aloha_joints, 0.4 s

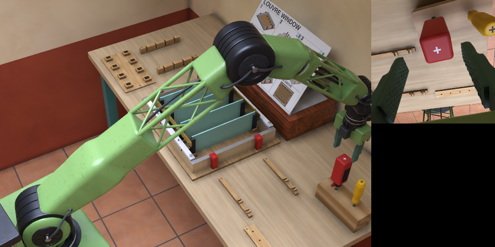R joints 19 50 77 0 53 -14, 962 -304 241, 0 0 -100, -8 -100 0, 68. Torso joints 749. Base. Camera -160 -935 1493, 44 58 -69, 79 -61 -1
[0.326, 0.873, 1.351, 0.003, 0.919, -0.251, 0.65, 0.749, 0.000, 0.000, 0.000]

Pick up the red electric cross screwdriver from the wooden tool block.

[0.331, 0.911, 1.380, 0.003, 0.853, -0.248, 0.55, 0.749, 0.000, 0.000, 0.000]
